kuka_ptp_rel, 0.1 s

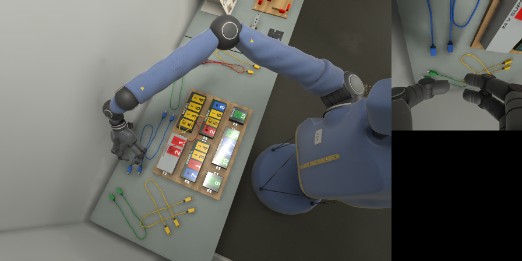R joints 116 14 -124 64 -33 58 1, 974 78 992, -10 60 -79, -97 12 22, 23, tips 0 -23 159, 15 22 160, -15 22 160. Torso joints 490. Base. Camera 624 265 2005, 6 -32 -95, -100 -5 -5

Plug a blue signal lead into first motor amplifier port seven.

PTP_REL {A1 -0.40, A2 0.11, A3 0.08, A4 0.34, A5 0.13, A6 -0.57, A7 -0.05}
GRIP(23.1)
